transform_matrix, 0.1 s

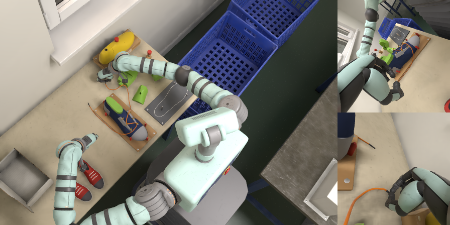R 642 -81 817, 0 -1 -100, 67 74 -1, 0, tips 15 31 91, 16 43 92, 6 37 53. L 422 217 990, 20 0 -98, 0 100 0, 4, tips 15 -27 90, 15 -52 91, 6 -36 62. Base. Camera 39 414 2436, 15 -34 -93, -74 -66 12
right matrix: -0.745 0.667 -0.002 0.642 0.667 0.745 -0.006 -0.081 -0.002 -0.006 -1.000 0.817; gripper: 0.000; thumb: 0.015 0.031 0.091; index: 0.016 0.043 0.092; middle: 0.006 0.037 0.053
left matrix: -0.981 -0.002 0.196 0.422 -0.002 1.000 0.000 0.217 -0.196 0.000 -0.981 0.990; gripper: 0.004; thumb: 0.015 -0.027 0.090; index: 0.015 -0.052 0.091; middle: 0.006 -0.036 0.062
base: 0.000 0.000 0.000

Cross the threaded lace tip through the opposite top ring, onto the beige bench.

right matrix: -0.745 0.667 0.000 0.642 0.667 0.745 -0.006 -0.079 -0.004 -0.005 -1.000 0.810; gripper: 0.001; thumb: 0.017 0.047 0.081; index: 0.019 0.028 0.080
left matrix: -0.981 -0.001 0.196 0.422 -0.001 1.000 0.000 0.217 -0.196 0.000 -0.981 0.990; middle: 0.006 -0.036 0.063
